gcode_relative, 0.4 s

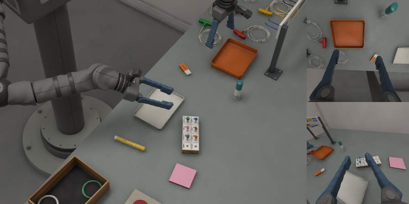R 664 16 169, 67 63 -40, 69 -73 1, 50. L 582 389 161, 0 0 -100, 8 -100 0, 124. Camera 1396 -809 1581, -42 44 -79, 70 72 2

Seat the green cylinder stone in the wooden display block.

M2
